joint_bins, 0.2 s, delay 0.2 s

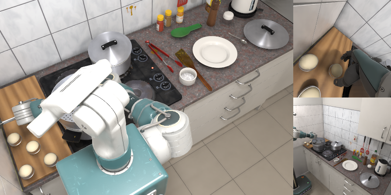R joints 67 -4 -92 68 32 -75 85, 587 181 71, 0 0 -100, 100 -5 0, 72, tips 15 3 125, 23 90 126, 6 91 125, -10 40 66, -21 39 60. Torso joints 884. Base. Camera -178 56 1084, 49 -30 -82, -52 -85 -1

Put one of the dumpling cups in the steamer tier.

124 126 127 121 124 133 128 192 128 128 128 128 128 128 128 128 128 128 128 128 128 128 128 128 128 128 128
